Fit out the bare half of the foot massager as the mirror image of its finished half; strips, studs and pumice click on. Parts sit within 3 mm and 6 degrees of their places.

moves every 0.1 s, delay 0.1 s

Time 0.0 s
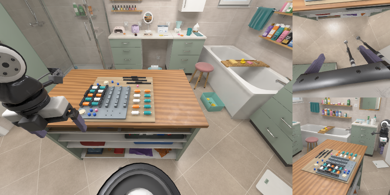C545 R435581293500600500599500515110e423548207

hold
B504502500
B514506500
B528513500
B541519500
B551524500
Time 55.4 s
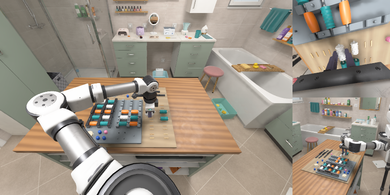C545 R502632352504600500501500600024e424564299

R452480524500500495500
R451485525500500496500
R452492525500499496500
R456498523500499496500
R462506519500500497500
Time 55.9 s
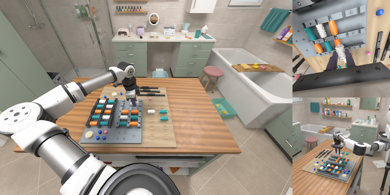C545 R478624364512599500501500600024e418567290

R470512515500500498500
R481516509
R491518505501500499500
R497515502501500499500
R500510500
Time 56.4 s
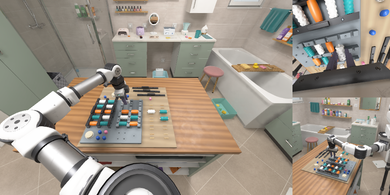C545 R467629370515599500501500600024e417571289

R500504500
hold
R500500500
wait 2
R499505500
R498510500499501500500
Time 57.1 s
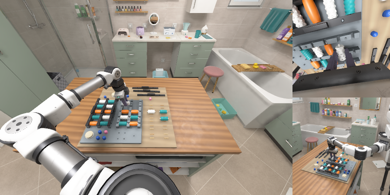C545 R467632370516599500501500600024e416573289

R497512500
R498511500500500501500
R499511500500500506500
R500511500500500510500
R500510501500500512500
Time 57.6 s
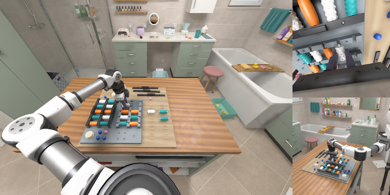C545 R467638370511599499502501600024e418573291

R500508501501500510500
hold
hold
R500500500
hold
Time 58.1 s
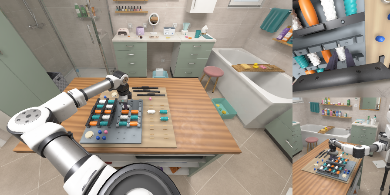C545 R467641370500600500501500600024e419571293

hold
R500500500500500500510
R500500500500500500507
hold
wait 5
R500492500
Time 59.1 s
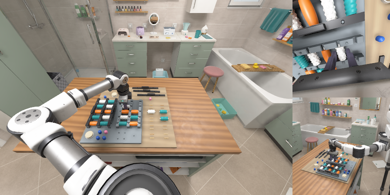C545 R467641370500600500501500600031e419571293

R501483499499500500505
R508475497
R518474494
R532478489
R544483485
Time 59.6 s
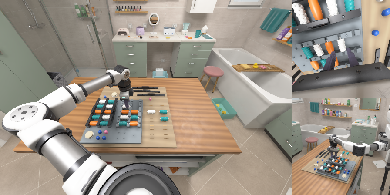C545 R473630368500600499501501600036e420566294

R552489482e511494515
R554492481e514496519
R554496481
R554498482
R554501482
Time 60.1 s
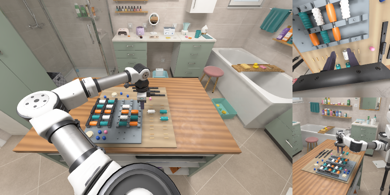C545 R500626358500600500501500600036e428562304

R553503482500499500500
R549506483
R544508485
R537510488
R530513490
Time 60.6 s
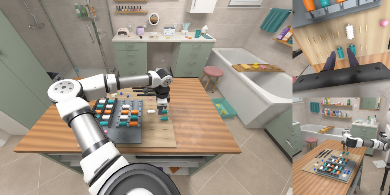C545 R522629351500600500500500600036e438561314

R519516493
R509517496
R502514499
R501509500
hold
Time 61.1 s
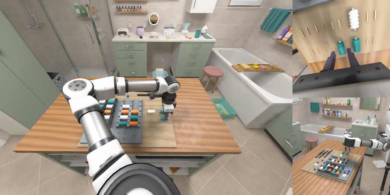C545 R529636348500600500501500600036e443565319

hold
hold
R500510501
R500519501500501500500
R500522500
R500517500
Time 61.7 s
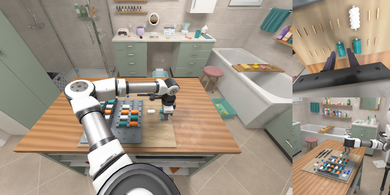C545 R529641348500600500501500600036e444568320

R500509500
R500503500
hold
R500500500500500500464
R500500500
hold
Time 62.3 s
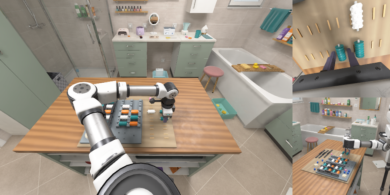C545 R529645348500600500501500600036e444569320

hold
hold
hold
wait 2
R499491500
R496481502500500499500
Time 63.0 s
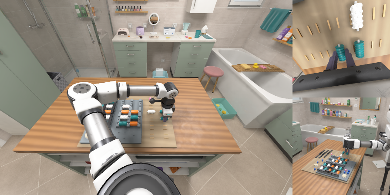C545 R529644348500600499501501600024e444569320

R484472508501500498500
R470469514500500496500
R457471519500500495500
R451476522500500495500
R449483524500500496500
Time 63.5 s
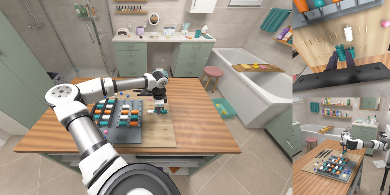C545 R516631354506600500502500600024e435565312

R449487524500499496500
R450492523500499496500
R453495521500500496500
R460500518500500497500
R467504515500500497500
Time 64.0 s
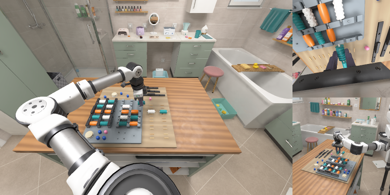C545 R489626367514599500501500600024e422568298

R478511510
R487515506500500499500
R495514502
R499509501
R501504500
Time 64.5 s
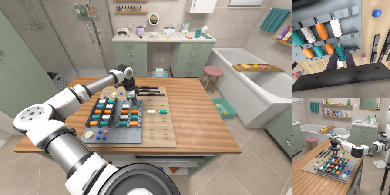C545 R483632370516599500501500600024e421572296

R501502500
hold
hold
hold
R499505500
R497510500500501500500
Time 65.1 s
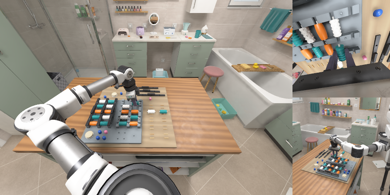C545 R483633370515599500501500600024e421572296

R496513500
R497511500501500501500
R499510500501500505500
R499511500500500510500
R500511500500500512500
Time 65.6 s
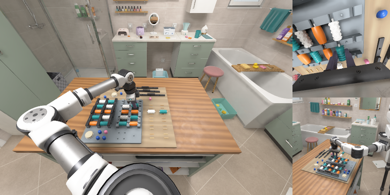C545 R482638370509600500502500600024e422573298

R499509500500500510500
R500505500500500506500
hold
hold
hold
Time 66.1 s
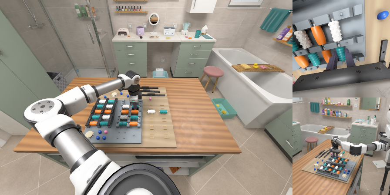C545 R482641370500600500502500600024e424570301

R499501500500500500510
R499501500500500500507
hold
R500501500
hold
hold
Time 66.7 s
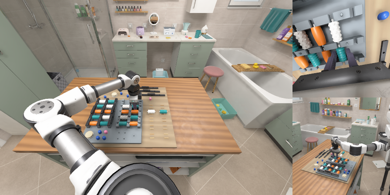C545 R482641370500600500502500600031e424570301

hold
hold
hold
R500491500
R501482500500500500505e500495499
R508475499
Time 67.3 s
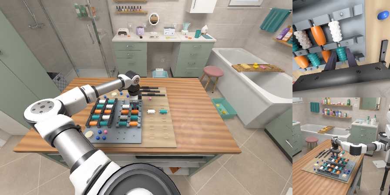C545 R482639369500600500502500600031e424569300

R519476497
R536480494
R550486492
R559492491
R559496491
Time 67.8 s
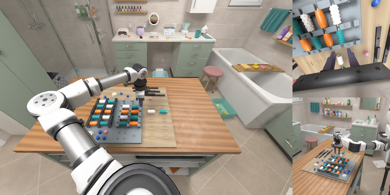C545 R495629367500600500502500600036e429565305

R556500491
R552503492
R545507493
R537510495
R524514496
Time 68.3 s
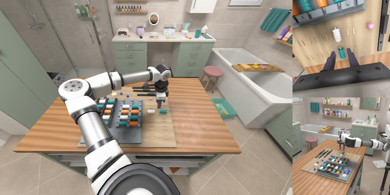C545 R523630363500600500502500600036e445564320

R513516498
R505514499
R502509500
R500505500
hold
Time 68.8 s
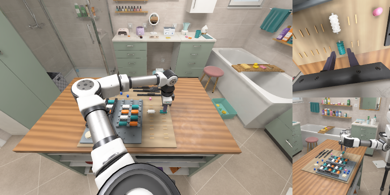C545 R529636362500600500502500600036e448567323

hold
hold
R499510500
R499519501
R500522500
R500517500
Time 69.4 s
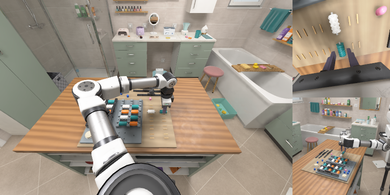C545 R528641362500600500502500600036e448570323

R500510500
hold
hold
R500499500500500500464
hold
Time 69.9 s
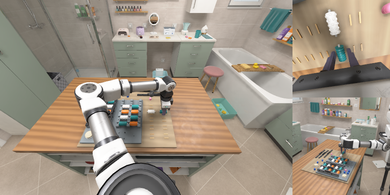C545 R528645362500600500502500600036e448571323

hold
hold
hold
hold
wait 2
R500492500
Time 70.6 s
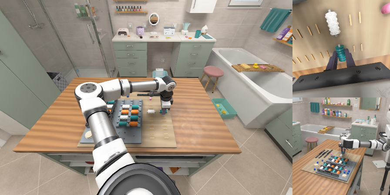C545 R528645362500600500502500600024e448571323

R497484501
R487474504500500499500
R474470507500500497500
R462471511500499496500
R455476513500499496500
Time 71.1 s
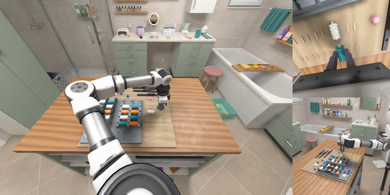C545 R519633365503600500501499600024e441566317

R451482515499500497500
R449486515499500497500
R449489515500500497500
R449491515500500497500
R449493515500500497500
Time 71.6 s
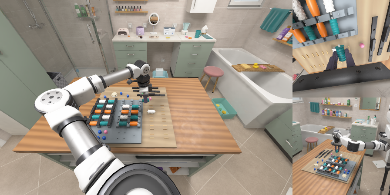C545 R494626372509600500501500600024e428566305

R450496515500500497500
R454499514501500497500
R459502513500500497500
R465506511500499498500
R472510508500499498500
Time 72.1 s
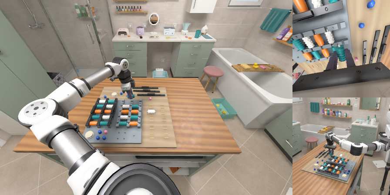C545 R472626379515599499501501600024e423570299

R482514505
R492515503
R498513501
R500508500
R500504500
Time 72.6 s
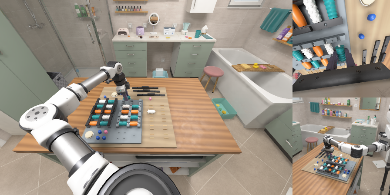C545 R467632381516599500500500600024e422573298

hold
hold
hold
R499505500500501500500
R497510500500502500500
R496513500
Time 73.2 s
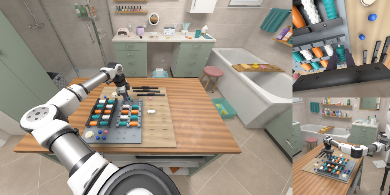C545 R467634381515599500502500600024e422575298

R496511501
R498510500500500505500
R500510500500500511500
R500510500500500513500
R500508500501500510500
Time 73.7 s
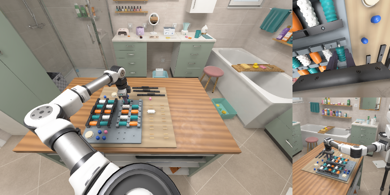C545 R466639381505600499502500600024e423574300

R500505500
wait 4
R500500500500500500510
R500500500500500500507
hold
hold
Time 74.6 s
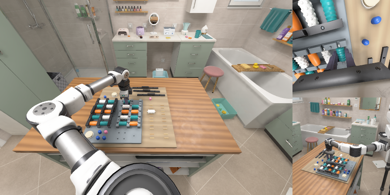C545 R466640381500600500502500600029e424573301

hold
hold
hold
hold
hold
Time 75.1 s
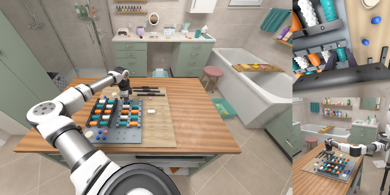C545 R466640381500600500502500600031e424573301

R500492500
R501483499499500500505
R507476497
R517476493
R533480486e503491502
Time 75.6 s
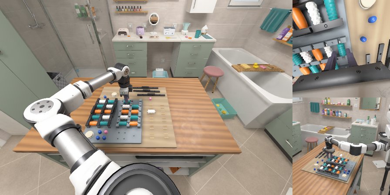C545 R469633380500600500502500600036e425568301

R546486480
R553492476
R554496476
R551501478500499500500
R547504480
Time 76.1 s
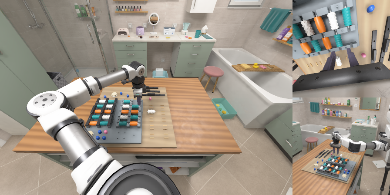C545 R494628369500600500502500600036e429565306

R540507483
R533509485
R521513490
R512516495
R505514498
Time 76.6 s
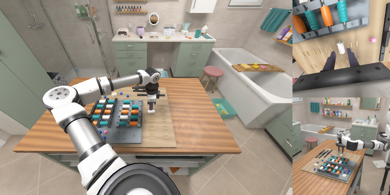C545 R508634362500600500501500600036e434567311

R502510499
R500504500
hold
hold
R499511501
R499522501
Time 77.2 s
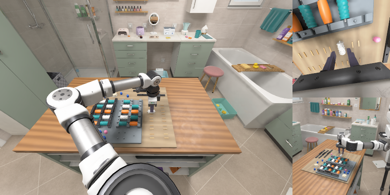C545 R509636362500600500501500600036e434568312

R500524501
R500517501
R500509500
hold
hold
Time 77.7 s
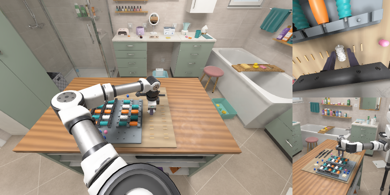C545 R509645362500600500501500600036e434572312

R500500500500500500464
hold
hold
hold
hold
hold
